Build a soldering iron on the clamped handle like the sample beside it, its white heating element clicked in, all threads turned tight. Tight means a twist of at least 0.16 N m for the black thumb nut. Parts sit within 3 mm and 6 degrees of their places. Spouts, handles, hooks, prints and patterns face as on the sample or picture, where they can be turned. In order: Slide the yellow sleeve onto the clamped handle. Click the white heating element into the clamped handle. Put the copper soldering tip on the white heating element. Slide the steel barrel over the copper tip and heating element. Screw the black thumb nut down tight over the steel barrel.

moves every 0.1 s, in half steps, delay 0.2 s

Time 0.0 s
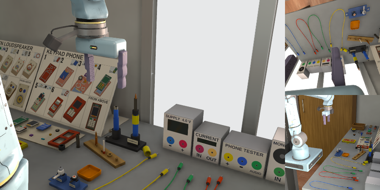C520 R474553413500600501416500555072e441495339

hold
R502502506498502501500
R505502514498508501500
R513506530495518504500
R521510544492528506494
R531524564488540511500
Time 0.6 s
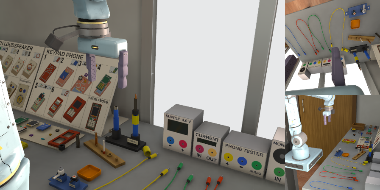C520 R475554415500600500419500558072e441495341

R535536576488550514496
R538548584486560518500
R542556586487568522496
R545564587491572524500
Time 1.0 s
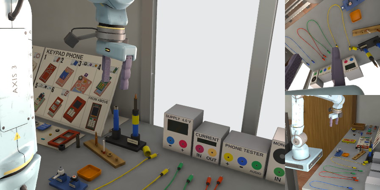C520 R482559430489599493442500581062e450494359

R542568583494572525497
R541572579496572525500
R541576575502572526496
R540576570505572526500
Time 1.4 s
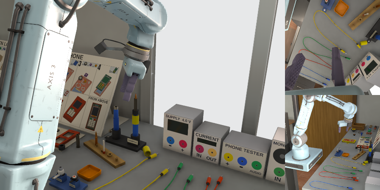C520 R491574448467594497493500600055e465500382

R540576567509572526496
R539580566512574523500
R537580560516574521496
R536582558519572518500e542530523
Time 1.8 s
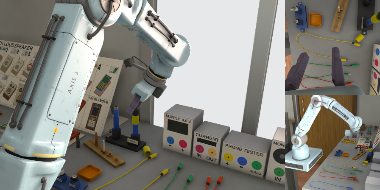C520 R500591464454586523545500589047e477509396

R535582554520568517500e559530506
R529570543520560513496e566528491
R523556530516550508500e558524487
R517544522512538503500e550522487
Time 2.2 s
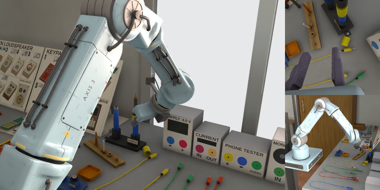C520 R508609476463575555583501555041e487516401

R513542520512534503500e555526487
R513540518512532503500e550528490
R510540513510528500500e526526508
R507542512507524500500e500522530
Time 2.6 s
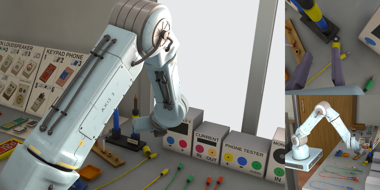C520 R512619482479567571596501528039e499522399

R506538511506516501500e494520535
R506530508504508499500e499518526
R502518503
R498506501
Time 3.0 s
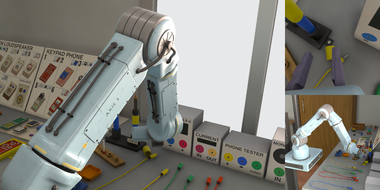C520 R514628484489563577599500513039e502527403

hold
R500500500
R500500500500500500496
R501510504
R499522508499498498496
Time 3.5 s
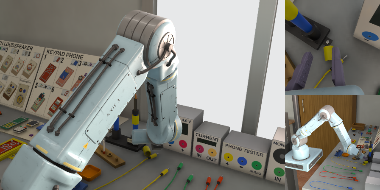C520 R514629485490562577599500513039e502529405

R497534510
R498542507500498497500
R496538505
R497526502
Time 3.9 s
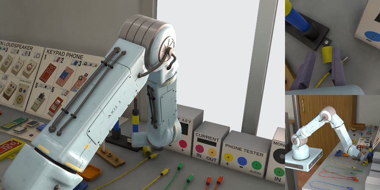C520 R514634486490563577599499514033e503532408

R497514500
R499506498
hold
R500498500500500500486
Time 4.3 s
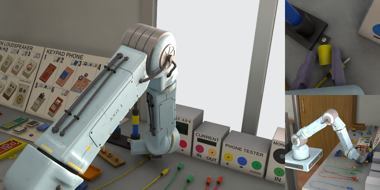C520 R513640487490563577599498514033e504536412

R500500500
hold
hold
hold
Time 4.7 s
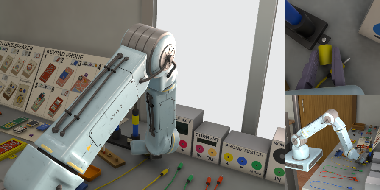C520 R513640487490563577599498514024e504536412

hold
R500500500500500500490
hold
hold
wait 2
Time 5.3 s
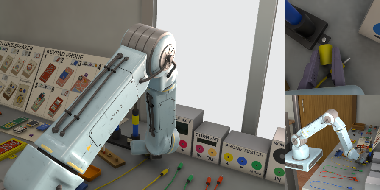C520 R513640487490563577599498514023e504536412

hold
R500488500
R498472497
R488454487
R478448477
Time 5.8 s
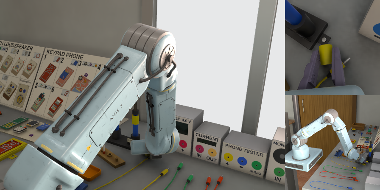C520 R513639487490563577599498514023e503536411

R475452476
R477462482497500500500
R474460489494496499500
R470456490492490499500e488466464
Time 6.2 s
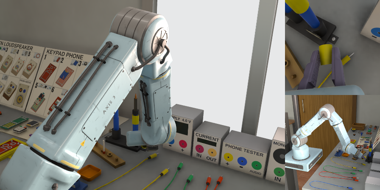C520 R509629483490563577599498514023e498527406

R474464495489486498500e504478462
R481474502486484498500e505486474
R486478505486484495500e488488491
R486478505486484495500e468484507
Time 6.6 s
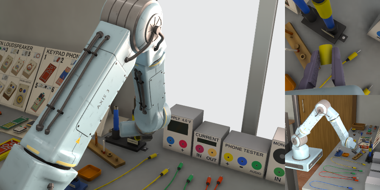C520 R503620480486567573598498520023e495520399

R486480505484484495500e453484517
R483482508481480494500e440486530
R482480509478476491500e427490539
R481480512476472488500e428496541
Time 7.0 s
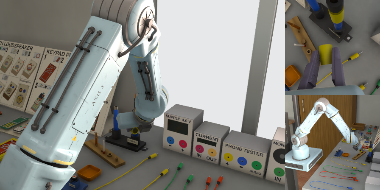C520 R500616482480576563595498532023e490517400

R482480513475472486500
R482478516471468482500
R478476521468460477500
R475478526466454471500
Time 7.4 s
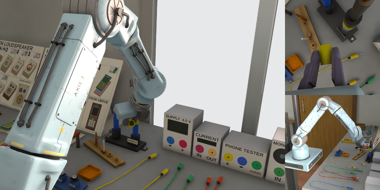C520 R496611484476586544586498550023e476516407

R474478532466450465500
R472478536466446458500
R473480538470444453500
R474484539474442452500
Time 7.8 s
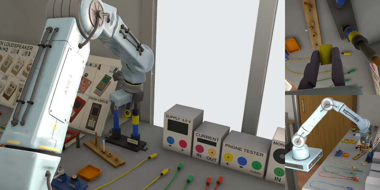C520 R491605489486598514565498576023e465520417

R475488541480442450500
R477492542486444448500
R478494544492444446500
R483500545496448448500
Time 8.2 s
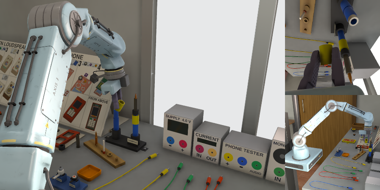C520 R486601498521598496527499596023e451527426

R491504542501454454500
R496510538504464465500
R504510529503476478500
R507512522502488489500
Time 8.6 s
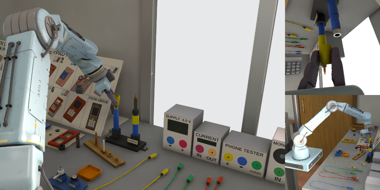C520 R482600507556583506489499599023e437531429

R506508511
R502502503500498500500
R500500500
hold
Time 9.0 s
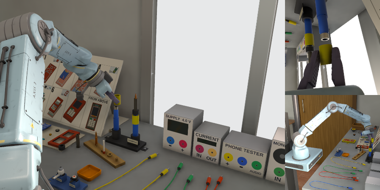C520 R483602512563576514478500598023e434534431

R497502500
R494506499501502502500
R493512500500502503500
R496518501
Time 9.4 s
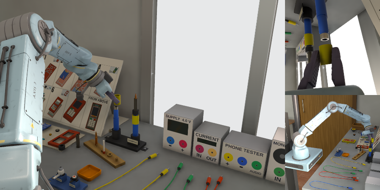C520 R483602512563576515478500597023e434534431

R498520501
R499522498
R499526498
R500540500
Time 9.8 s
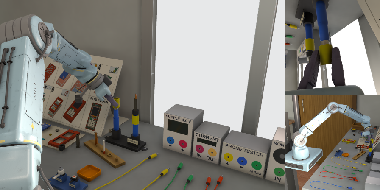C520 R482605513562577514478500598023e433535432

R502550499
R502548499500502503500
R500540500
R499534498
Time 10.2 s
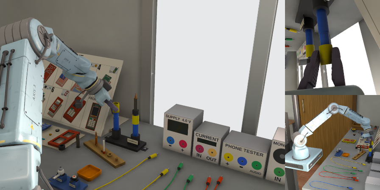C520 R481611513563576514478500598023e432537434

R500528497
hold
R500514500
hold
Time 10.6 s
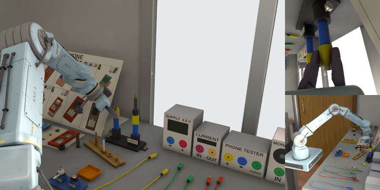C520 R481616513563577514479499598023e432540435

hold
R500508500
R500504500
R500502500
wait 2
R500502500500500500512
hold
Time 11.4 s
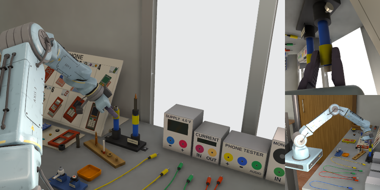C520 R481616513562577514479500598023e432540435

hold
hold
hold
hold
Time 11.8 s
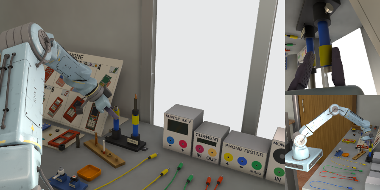C520 R481616513562577514479500598035e432540435

R496498501
R487494502
R472488499
R463486490498500501500
R465488484498498504500
R475490476497496510496
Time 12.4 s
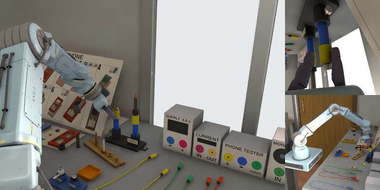C520 R478615513562577514479500598035e430539435

R482490466496490521500
R487492452491484532492
R492496436485478541500
R493502428481474549496
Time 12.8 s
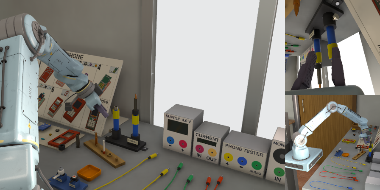C520 R472612507555582514475500597031e431532430

R501510427478472551500
R504520435477474547500
R502530449480478537497
R501536462484484529500
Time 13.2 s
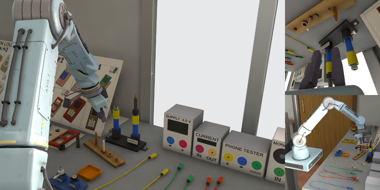C520 R471613493522597510458501591022e450520420

R502536479491492514500
R502530489496498505500
R499514496
R502504499
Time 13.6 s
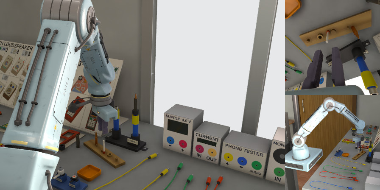C520 R472620484501600500447500585019e462521419

hold
hold
R502510499
R503520498
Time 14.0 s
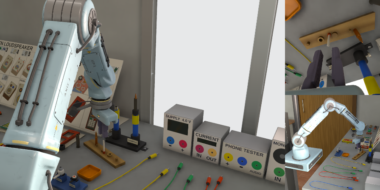C520 R472622484501600500447500585019e462522420

R503532498
R502540496500498500500
R502534496
R502522496
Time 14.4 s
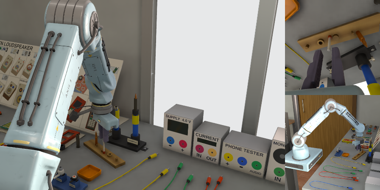C520 R472627483501600500447500585019e463523422

R502510496
hold
hold
R500500500500500500482
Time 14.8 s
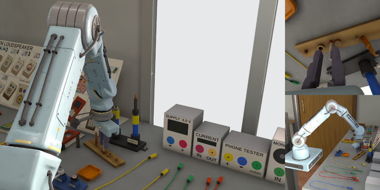C520 R473632482501600500446500584019e463526424

hold
hold
hold
hold
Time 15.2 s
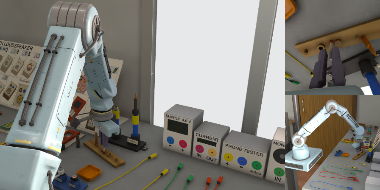C520 R473632482501600500446500584005e464526423

hold
hold
hold
R500488500
R500474500
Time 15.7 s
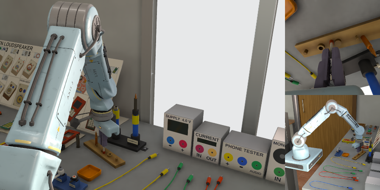C520 R473632482501600500446500584004e464526423

R502454506
R504436515
R509418528
R513410545
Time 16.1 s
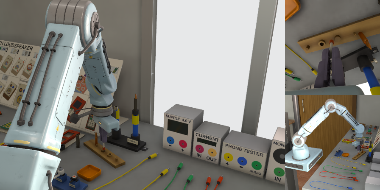C520 R473626483501600500446500584004e463523421

R519412558
R522422566
R524432572
R523446570
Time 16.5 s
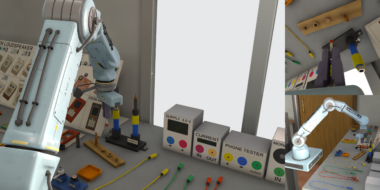C520 R475607492501600500446500584004e463522419

R518468561
R515488546
R510504530
R506514515500502500500
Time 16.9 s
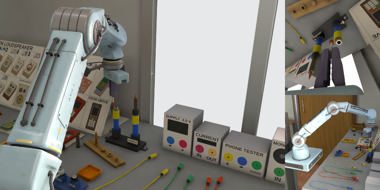C520 R480595506501600500446501584004e464530427

R502512506
hold
R500500500
hold
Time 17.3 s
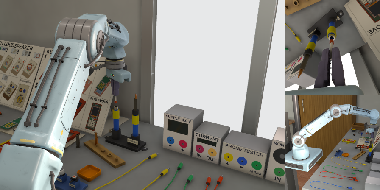C520 R482596510501600500447501585004e465535431

R500502500
R500508500
R502516499501498502500
R502522499
R502522499
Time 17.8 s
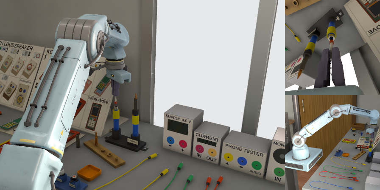C520 R481597510501600500447501585004e465535431

R500522500
R500520500
R500520500
R500524500
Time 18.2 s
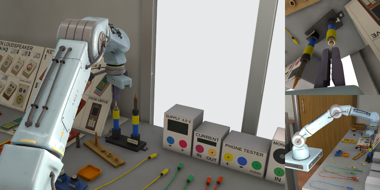C520 R482602510500600500446500584004e466536432

R500526500
hold
hold
hold
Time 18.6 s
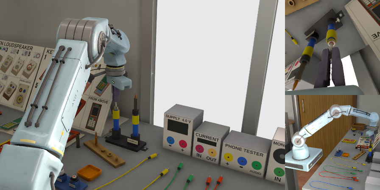C520 R482602510500600501446499584004e466536432

R500518500
R500510500
R500502500
R500496500
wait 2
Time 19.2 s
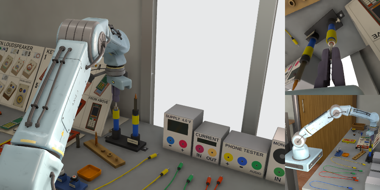C520 R482602510500600501446500584004e466536432

R500496500500500500510
hold
hold
hold
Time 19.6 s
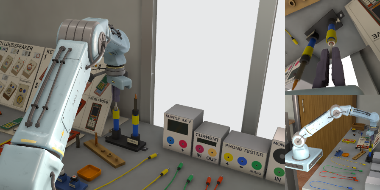C520 R482602510500600500446500584011e466536432

hold
hold
R494496499
R486492498
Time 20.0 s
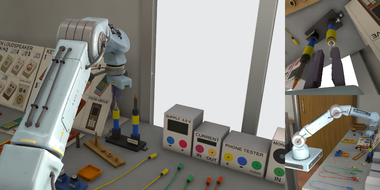C520 R482602510500600500446500584016e466536432

R476490491
R472492483500498500500
R469498478500490500500
R465506476500478500503
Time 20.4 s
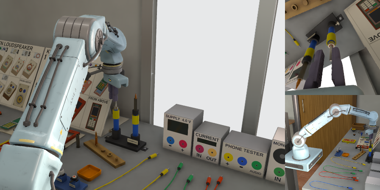C520 R478600509500600500446500584016e464534431

R461522474500464500500e498480481
R457538469500454500504e502482483
R460552470500446500500
R464560472500446500500
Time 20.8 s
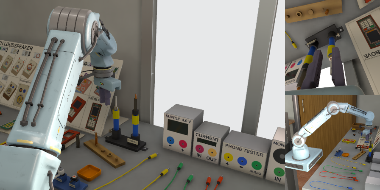C520 R470603503500600500430500571021e462529427

R473564478500456500500
R482560483500470500500
R490546490500484500500
R495530496
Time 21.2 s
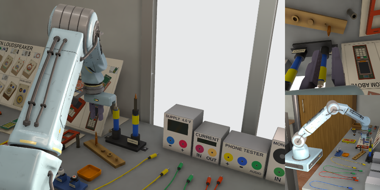C520 R463616498500600500409500542021e463528426

R499514498
hold
hold
hold
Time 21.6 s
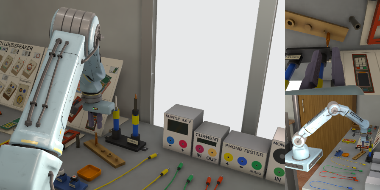C520 R463622497500600500408500538021e463530427

R501508502
R503518500
R503530498
R503538498
R502540499
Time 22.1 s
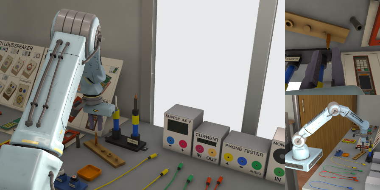C520 R463625497500600500408500538021e463531428

R502540499
R502530499
R504518499
hold
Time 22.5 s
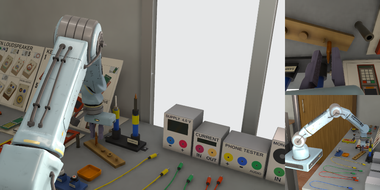C520 R463633497500600500408500538021e464534431

R502502499
R500500500500500500487
R500500500
hold
